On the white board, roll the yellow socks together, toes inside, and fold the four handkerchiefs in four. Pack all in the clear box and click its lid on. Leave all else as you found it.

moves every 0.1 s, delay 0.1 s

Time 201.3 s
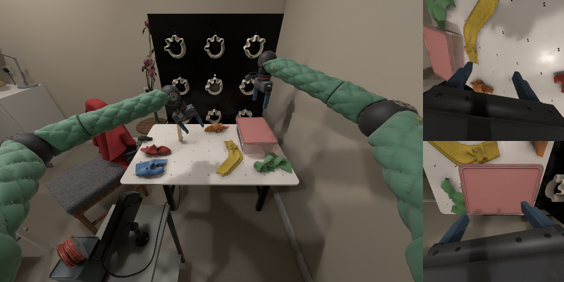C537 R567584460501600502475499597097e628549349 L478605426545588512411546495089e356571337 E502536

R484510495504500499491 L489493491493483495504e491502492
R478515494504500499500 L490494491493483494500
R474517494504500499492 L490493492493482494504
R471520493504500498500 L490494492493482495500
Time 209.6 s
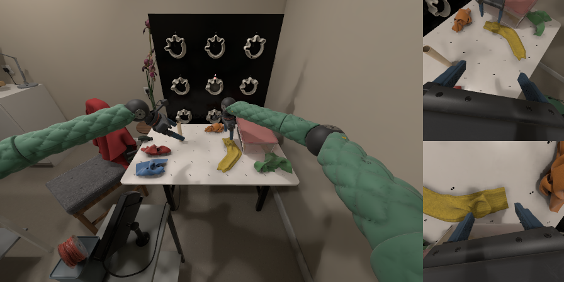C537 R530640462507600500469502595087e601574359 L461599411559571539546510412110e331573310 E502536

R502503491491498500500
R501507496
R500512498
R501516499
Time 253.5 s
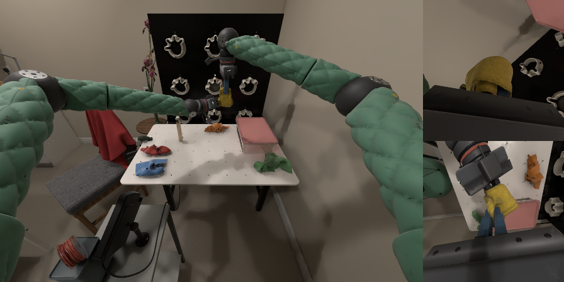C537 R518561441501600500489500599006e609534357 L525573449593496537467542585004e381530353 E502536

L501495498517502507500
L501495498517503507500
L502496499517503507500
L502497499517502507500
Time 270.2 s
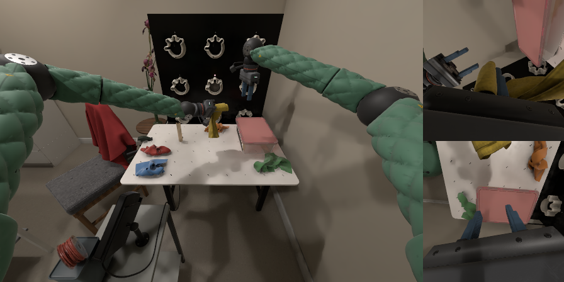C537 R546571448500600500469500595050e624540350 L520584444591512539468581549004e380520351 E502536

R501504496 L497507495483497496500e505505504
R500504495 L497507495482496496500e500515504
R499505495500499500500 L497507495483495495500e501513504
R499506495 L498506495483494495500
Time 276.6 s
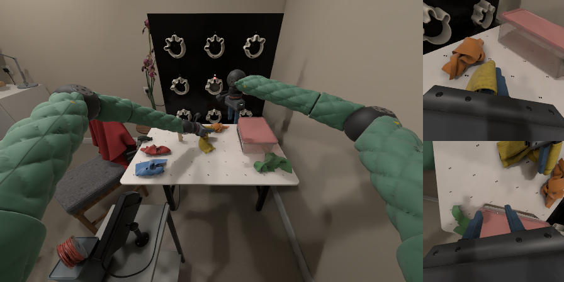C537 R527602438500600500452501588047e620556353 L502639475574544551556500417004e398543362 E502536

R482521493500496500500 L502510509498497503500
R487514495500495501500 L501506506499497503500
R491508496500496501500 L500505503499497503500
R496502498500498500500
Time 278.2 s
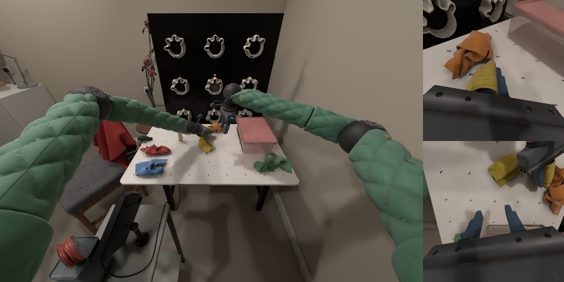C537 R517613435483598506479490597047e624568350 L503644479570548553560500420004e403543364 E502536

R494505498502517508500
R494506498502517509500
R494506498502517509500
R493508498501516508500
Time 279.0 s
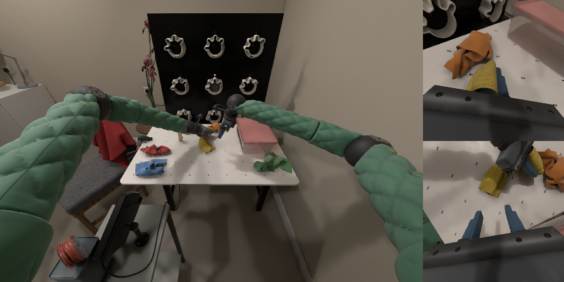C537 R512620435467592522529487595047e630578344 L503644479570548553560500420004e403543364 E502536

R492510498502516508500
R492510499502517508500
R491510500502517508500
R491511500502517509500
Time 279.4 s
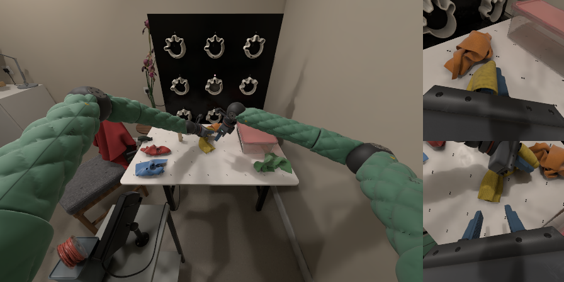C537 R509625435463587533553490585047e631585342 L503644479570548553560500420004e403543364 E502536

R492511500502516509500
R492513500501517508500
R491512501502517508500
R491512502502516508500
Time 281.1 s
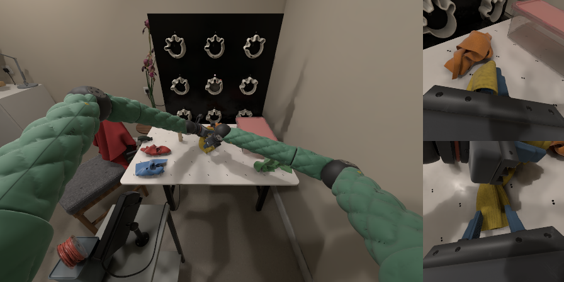C537 R495647444463579549580500560047e618602343 L503644479570548553560500420004e403543364 E502536

R500503499
R500507499
R500509499
R500507499
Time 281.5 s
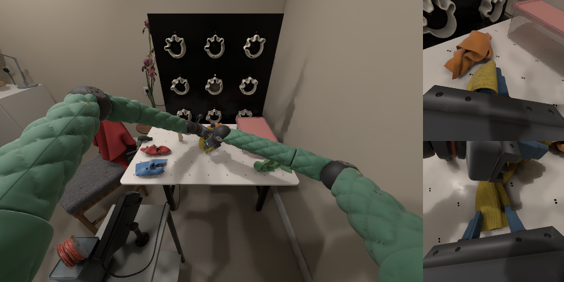C537 R495650444463579549580500560047e617603343 L503644479570548553560500420004e403543364 E502536

R500505499
hold
hold
R501499499500500500491
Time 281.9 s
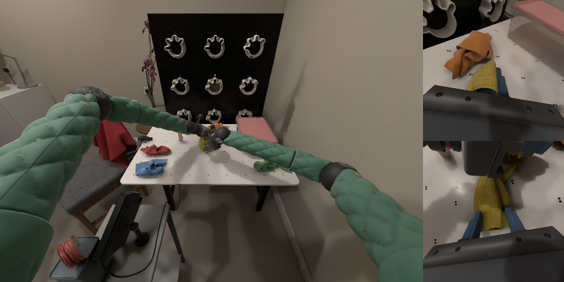C537 R495652444463579549580500560047e617604342 L503644479570548553560500420004e403543364 E502536

hold
hold
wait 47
R500499499500500500490
R500499499500500500490
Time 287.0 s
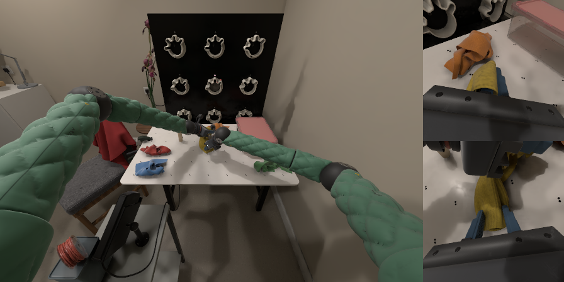C537 R495652444463579549580500560038e617604342 L503644479570548553560500420004e403543364 E502536

R500499499500500500490
hold
R500499499500500500492
hold
hold
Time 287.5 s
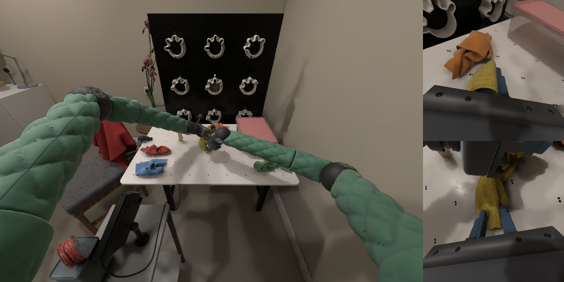C537 R495652444463579549580500560020e617604342 L503644479570548553560500420004e403543364 E502536

hold
R500499499500500500492
hold
R500499499500500500495
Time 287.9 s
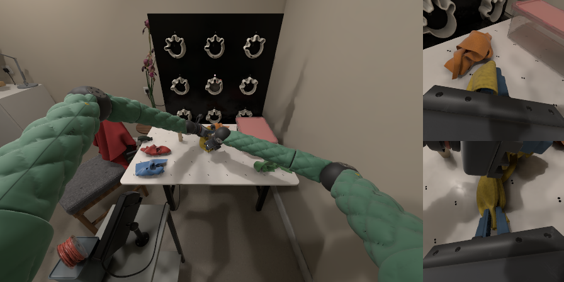C537 R495652444463579549580500561012e617604342 L503644479570548553560500420004e403543364 E502536

hold
hold
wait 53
R504496496498503498500 L504494497501503498500e515506505
R508493493496506497500 L509489496501506497500e515505504
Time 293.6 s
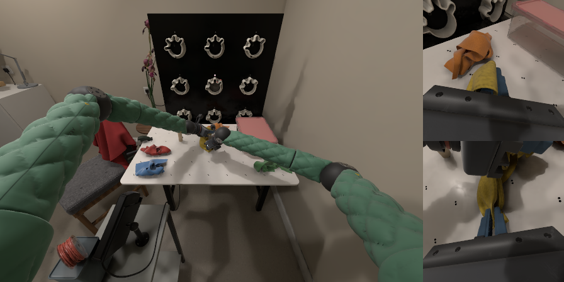C537 R495651444464580548580500560007e617604342 L503643479571548552559500420004e403543364 E502536

R514487489495507497500 L514482494502507496500
R518482486495507497500 L518476493502507496500
R521477484495508497500 L520471493502507496500
R522475483495508497500 L520469493502507496500
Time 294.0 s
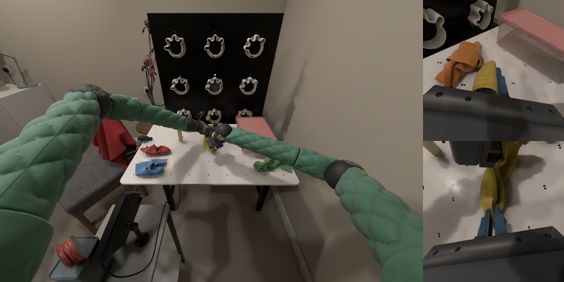C537 R503644438473585546587501549006e622600342 L511633477579542545550500413004e405540364 E502536

R522475486494507497500 L516473493502507496500
R520474490494507496500 L511475494503507496500
R517474493494504496500 L504479496505506498500
R514475496495502497500 L500483498507504499500
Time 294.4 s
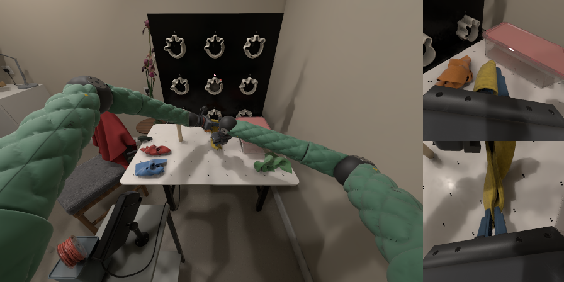C537 R510635435480589542590500543006e626594342 L515625475584537540543502410004e406535364 E502536

R513473497495500497500 L499485498508503500500
R513472497494500497500 L499485498508503500500
R513469498494500497500 L498486498509503500500
R513468499494500498500 L498486498509503499500
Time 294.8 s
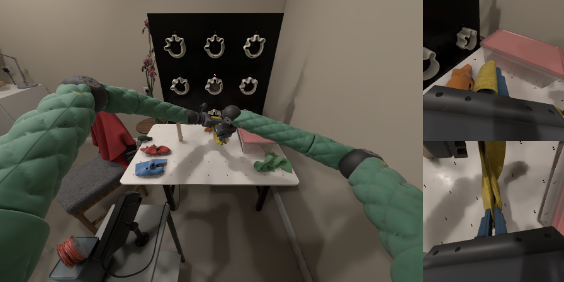C537 R516624434484592535590500543006e628587343 L515619475585532541539513409004e402536363 E502536

R512468500494500498500e497481507 L498488498509502499500
R512468500494500497500 L499487498509502500500
R510467500494500497500 L498487498509502500500
R508467500494500497500 L498488498509503500500e500516501
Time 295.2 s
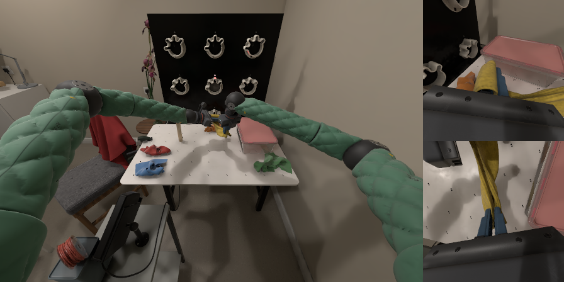C537 R521610435487596526590500543006e628578345 L514614475587526542536525410004e397539362 E502536

R506465502495500497500 L499488497509503500500e502514502
R504467502495500497500 L499489497509503500500e502513501
R502464503494501497500 L499487496511503501500e500512500
R500462505493501497500 L500488493513503502500e500510500
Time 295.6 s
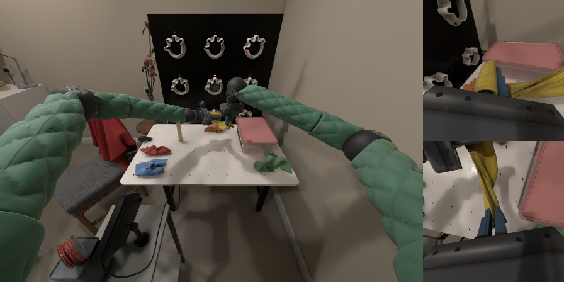C537 R523597436491598518591500542006e625570348 L514610474588522542532538413004e393542360 E502536

R498458508494500497500 L502487490515503503500e499510500
R498457510494500497500 L502487487515503503500e495512498
R498459511494500497500 L503489484515503504500e494515498
R497462512494500497500 L504489484516503504500e494518498
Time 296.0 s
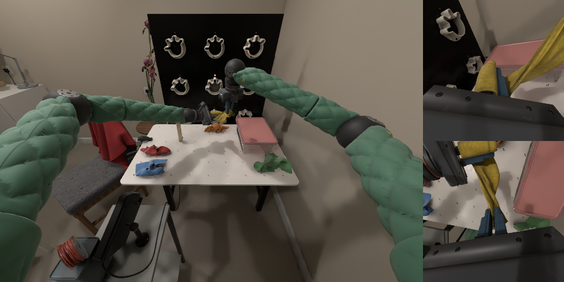C537 R522583440495599510591500542006e617559354 L515606469589518542527555421004e387545358 E502536

R496470510494500497500e472473513 L504490484516503503500e495519499
R496477509494500497500e475470511 L504491483515503503500e495519499
R497485507496500497500e478475508 L504493482515503504500e495519497
R495489507497500498500e480481507 L506494482515502504500e496519499
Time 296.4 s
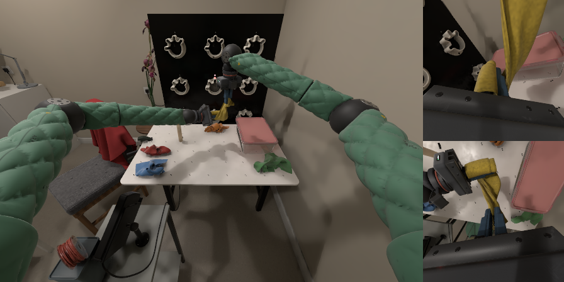C537 R520573445499600502590500543006e610547357 L517602463590514542520572433004e381552355 E502536

R494493507498500499500e478486507 L507495481515502504500e498520498
R494494507497500499500e476488508 L507495481515502505500e496522497
R494496505e477494507 L506495481515502505500e498521497
R494496504498500499500e477497507 L505496483515502505500e498518497
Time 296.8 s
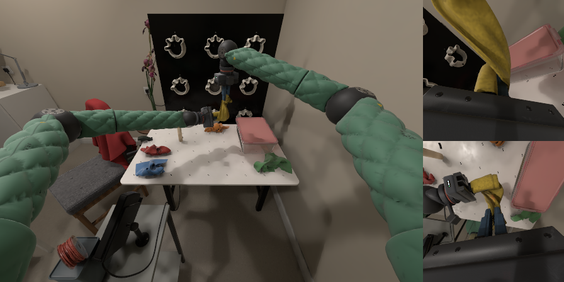C537 R518572448501600498590500543006e604541359 L519601456590511543513585449004e376560352 E502536

R496496503498500499500e479496506 L505496487515502504500e503514500
R497497501497500499500e480494506 L505496490514502504500e505510502
L503498494509501503500
hold
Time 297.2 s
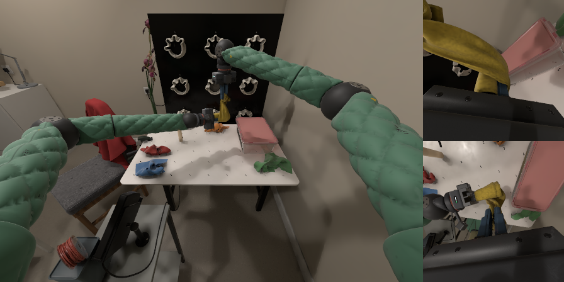C537 R516571449502600495590500543006e601538360 L520600452590509542508593465004e375564351 E502536

L501499498
hold
R500498499
R498499500499500499500 L501499497501500500500
R496501502497500498500 L502499495
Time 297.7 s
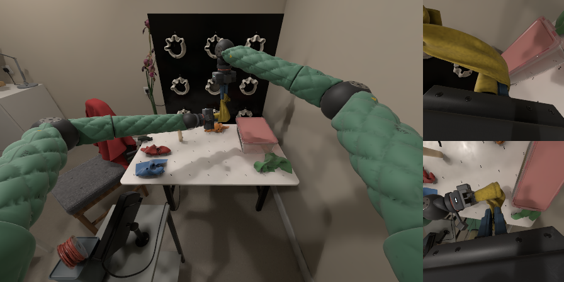C537 R516571449502600495590500543006e600538360 L520600452590509542507593465004e374564351 E502536

R493503505496500498500e471496507 L502499493502500501500
R489506507496500498500e466490507 L503499491
R488507508497500498500 L503499489
R487509508497500498500 L504498488502501500500
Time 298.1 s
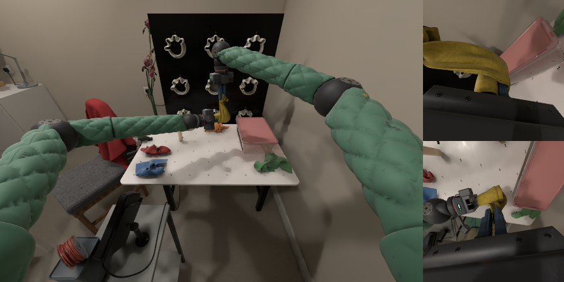C537 R512574452505599489590500543006e591534362 L521600450590509543507594467004e373566350 E502536

R489509507497501499500 L504498489
R490511505497500499500 L505499490502500501500
R493512503497500498500 L504499490e505499503
R495514501496500498500 L503499491e505498503
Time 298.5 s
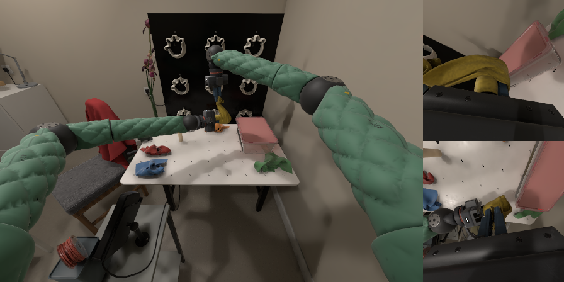C537 R508579455507598484590500543006e582536363 L522600446590508542506595468004e372568349 E502536

R495516500496500498500 L503499492e505499503
R495518499497500499500 L503499492e504502502
R495520499497500498500 L503499492e504502502
R497519499497500498500 L502499493e504501502
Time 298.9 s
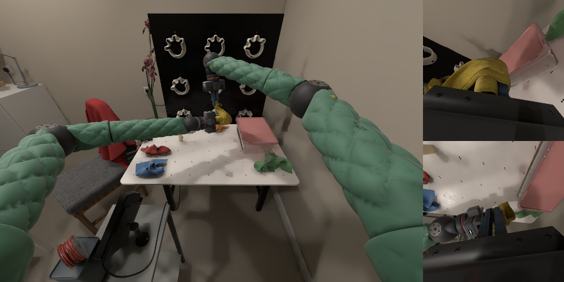C537 R505587455511597478590500543006e576540365 L523600443590509543506595468004e371569348 E502536

R498519499496500498500 L502499495e505499503
R499518498496500499500 L502498497e505499503
R500517497497500499500 Le506497504
R502516495498500499500 L502498498
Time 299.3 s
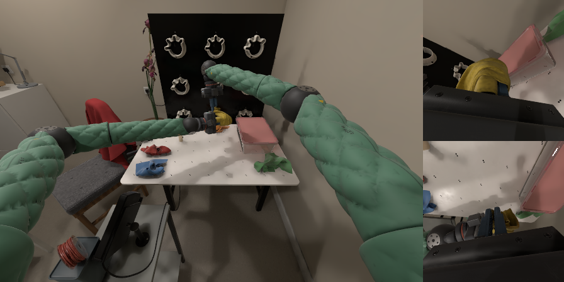C537 R505595455513595472590500543006e571545365 L523600442590509542506595468004e371570348 E502536

R503515493498500499500
R503516491498500499500
R503514491498500499500e487509501 Le507496505
R502513491497500499500e486503501 Le507497505
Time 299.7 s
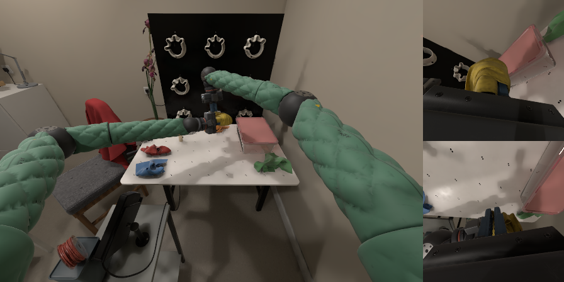C537 R505601453515594470590500543006e572548365 L523600442590508542506595468004e371570348 E502536

R502508493497500499500
R502506494498500499500
hold
R501501497 L502498498
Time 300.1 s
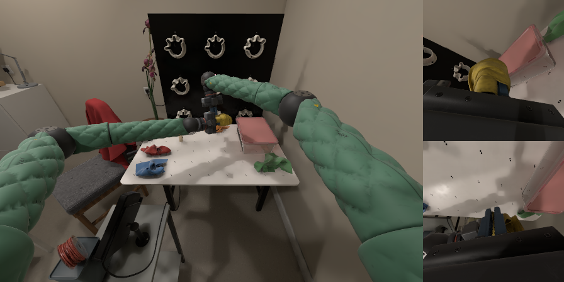C537 R506605451517593466590500543006e572547365 L523600442590508543506595468004e371571348 E502536

hold
R501499498
hold
hold
R502500497 L501499499495500498500
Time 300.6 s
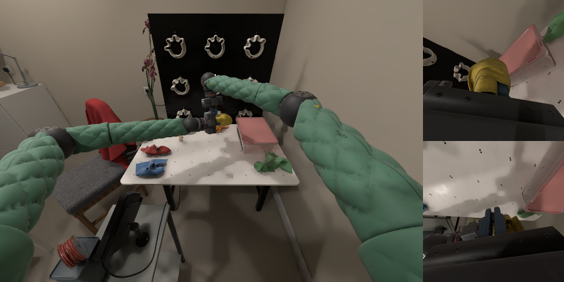C537 R506605450516593466590500543006e572547365 L523600442590508542506595468004e371571348 E502536

R502501495500500500506 L501499499490499495500
R503502494 L502498498487499494500
R503501494500500501518e491502501 L502499498488499495500e508493506
L501498499492499497500
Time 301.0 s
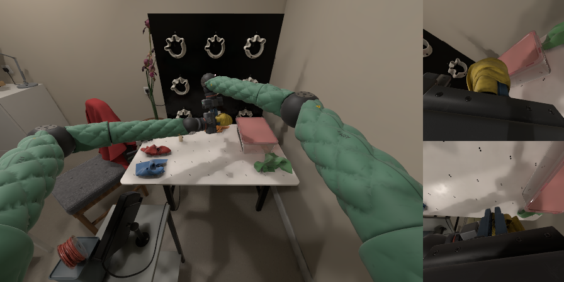C537 R506606449516593466590500543024e574547365 L523600442590508542513588454004e371568348 E502536

R501498497500500500511 L501500498
hold
R501498499501500500500
R500497502503500501500
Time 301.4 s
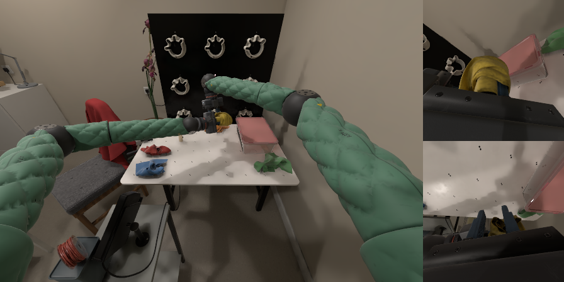C537 R506606449516593466590500543035e575546365 L523600442590509542515586451004e371569348 E502536

R499496506505500503504
R497495510506500503500
R497493512506501503500
R496491512506500503500
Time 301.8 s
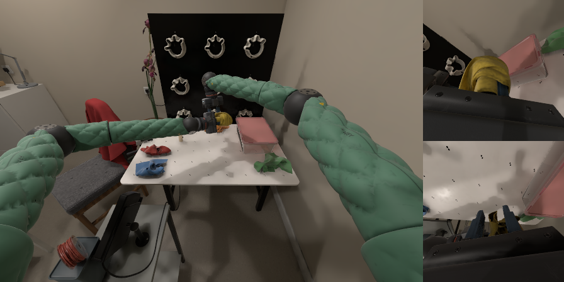C537 R505605453513595473590500543039e574545365 L523600442590509542514586451004e371569348 E502536

R498488511506499503508
R501483509506497503500
R507477506506494504507
R511471504506492505500
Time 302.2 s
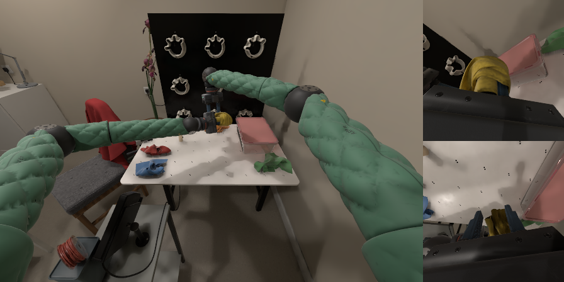C537 R505599457510598481589500546054e577542365 L523600442590509542514586451004e371569348 E502536

R515467503507492505506
R512471502507492505500
R509478501506493504500
R504488500503495503500
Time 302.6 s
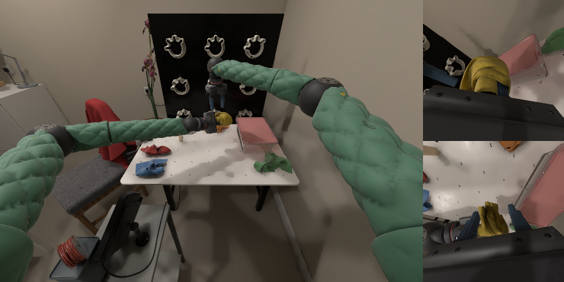C537 R509588459505600491583501556060e586536363 L523600442590509542514586451004e371569348 E502536

R502494499501498501500
hold
hold
hold
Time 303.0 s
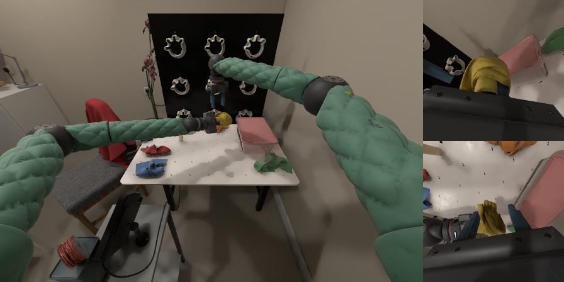C537 R510587459504600492582501558060e587536363 L523600442590509542514586451004e371569348 E502536

hold
R502498498 L502498498
L503498498
R502499498
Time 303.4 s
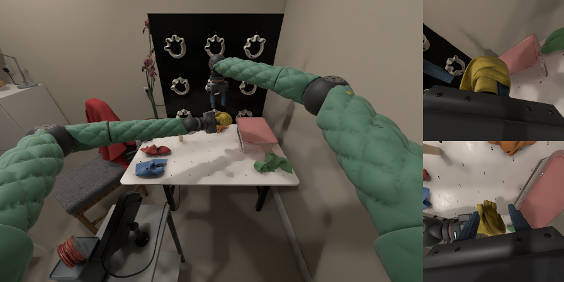C537 R510587459504600492582501558060e587536363 L523600442590509542514586451004e371569348 E502536

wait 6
L502499498
hold
R501498498500503500504
R501498498501510500500
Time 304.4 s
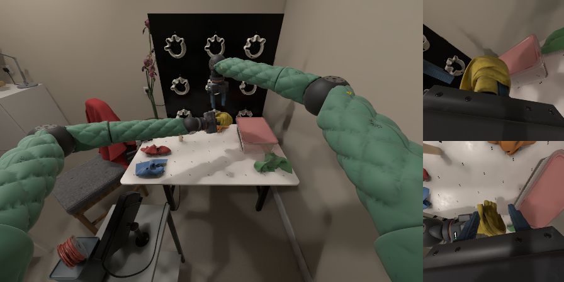C537 R510587459504600492582501557060e587536363 L523600442590509542514586451004e371569348 E502536

R502497498501516500508
R503497497501518500500
R503497495501519500504
R503497494501519499500
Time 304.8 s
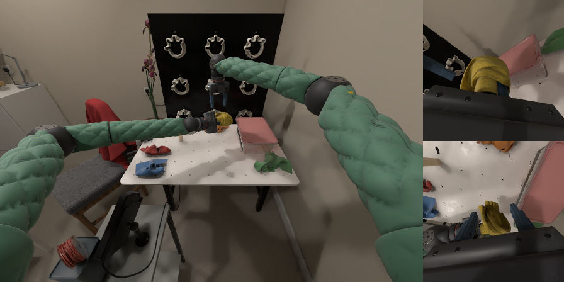C537 R510587458502600492592501539072e590535362 L523600442590509542514586451004e371569348 E502536

R504496494501519499504
R504496493501519500500
R504496493501519500503
R505496492501518500500
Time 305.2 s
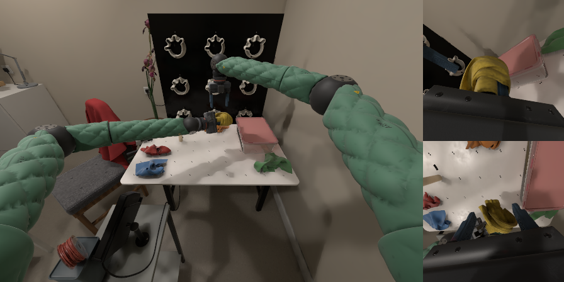C537 R512586456501600493599500512079e593535361 L523600442590509542514586451004e371569348 E502536

R505496492501518500504
R506496491501519500500
R505496491501519499504
R506495491501519499500
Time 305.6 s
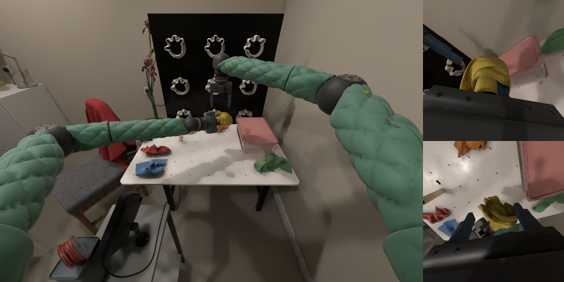C537 R513585453500600495598499482087e598534360 L523600442590509542514586451004e371569348 E502536

R505495491501519500504
R505495491501518500500
R505495491501518500504
R505495491501519500500e500498500
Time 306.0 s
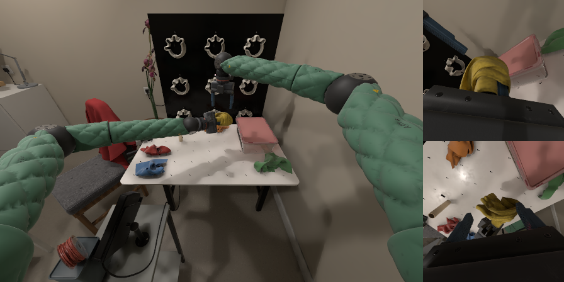C537 R515583450500600497590499457095e603532358 L523600442590509542514586451004e371569348 E502536

R505495492501519500504e500499500
R505495492501518499500
R505497493500519499503
R504497494500519500500
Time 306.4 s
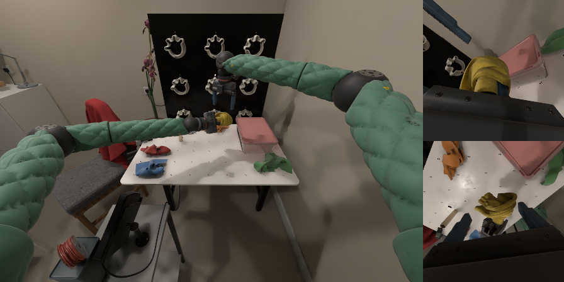C537 R517582447500600498575499434102e606530357 L523600442590509542514586451004e371569348 E502536

R504497494501519500504
R504496495501518500500
R503496495501518500504
R502497496501518500500
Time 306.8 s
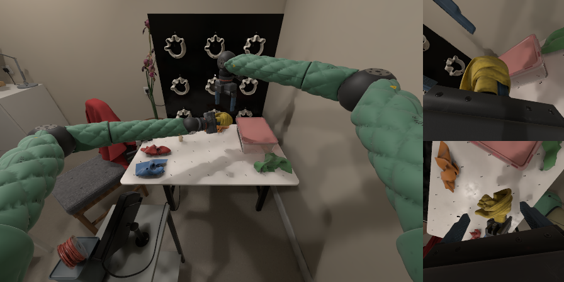C537 R518582446499600499558499419110e609529356 L523600442590509542514586451004e371569348 E502536

R501498498501516499500
R501498499
R501498499500503500500
hold
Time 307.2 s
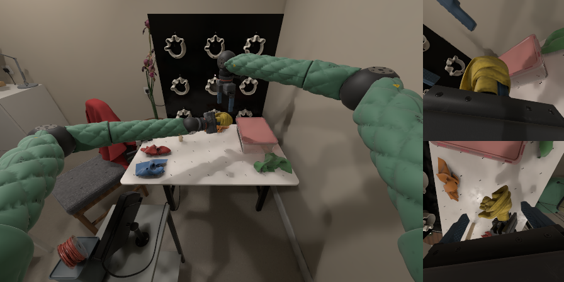C537 R518581445500600500543500410110e609528356 L523600442590509542514586451004e371569348 E502536

hold
R501504498
R500511498
R500521497
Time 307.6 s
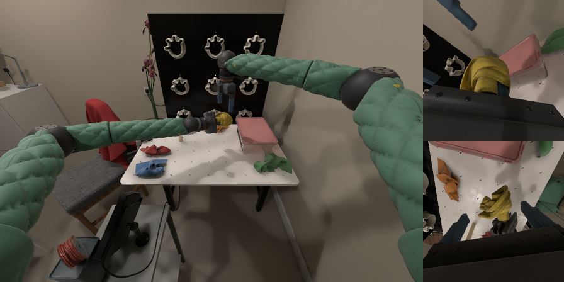C537 R518583445500600500542500409110e609529356 L523600442590509542514586451004e371569348 E502536

R501526497
R501529497
R501527497500500500497
R501522497
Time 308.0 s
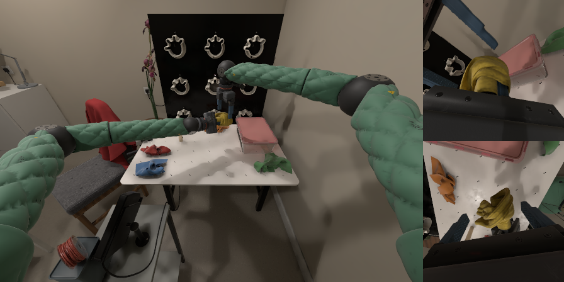C537 R518594445500600500543500410110e610535356 L523600442590509542514586451004e371569348 E502536

R502520496500500500493
R502518496
R502516497501500500497
R503512497
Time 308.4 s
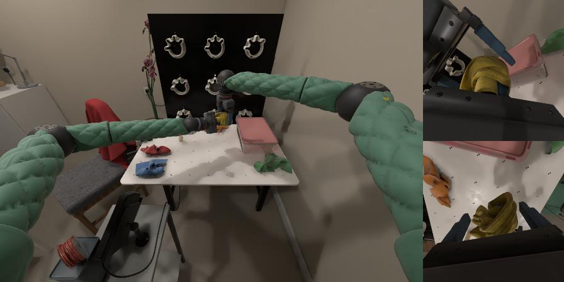C537 R518603444500600500543500409100e611539356 L523600442590509542514586451004e371569348 E502536

R503508496500500500489
R504503495
R505500495500500500488
R507499496
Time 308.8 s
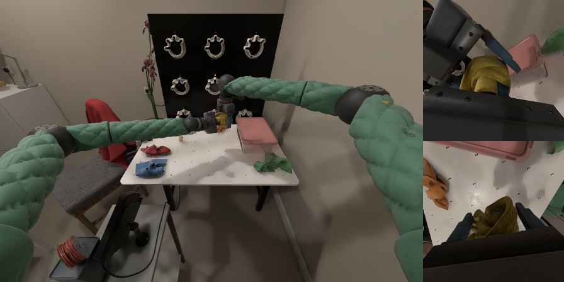C537 R520606443500600500543500409079e613540356 L523600442590509542514586451004e371569348 E502536

R508498496500500500488
R507498497
R505498497
hold
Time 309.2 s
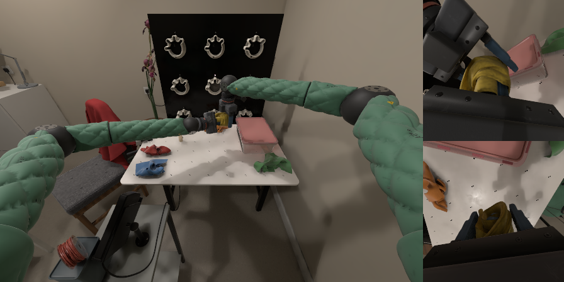C537 R522606442500600500542500409065e615540355 L523600442590509542514586451004e371569348 E502536

hold
hold
hold
hold
